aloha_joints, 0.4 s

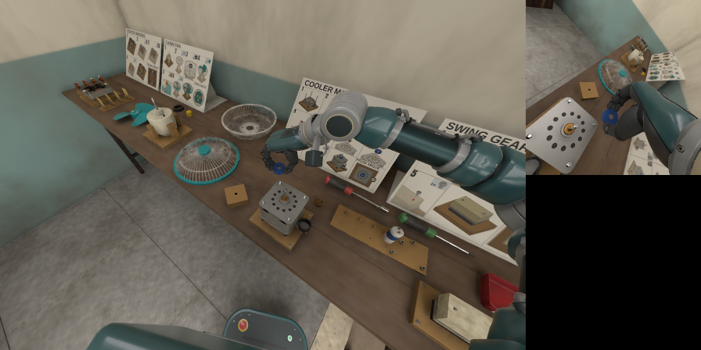R joints 89 40 -83 113 90 -56 -3, 476 43 189, 8 5 -100, 25 97 6, 28, tips 15 22 124, 24 63 125, 6 66 125, -10 42 56, -22 42 51. Torso joints 643. Base. Camera 129 13 560, 63 13 -76, 20 -98 0
[1.553, 0.690, -1.440, 1.964, 1.574, -0.975, -0.056, 0.29, 0.015, 0.022, 0.124, 0.024, 0.063, 0.125, 0.006, 0.066, 0.125, -0.010, 0.042, 0.056, -0.022, 0.042, 0.051, 0.643, 0.000, 0.000, 0.000]

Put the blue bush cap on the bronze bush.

[1.584, 0.790, -1.434, 2.121, 1.649, -1.039, 0.015, 0.14, 0.016, 0.039, 0.121, 0.022, 0.055, 0.122, 0.006, 0.059, 0.122, -0.010, 0.042, 0.056, -0.021, 0.042, 0.051, 0.645, 0.000, 0.000, 0.000]
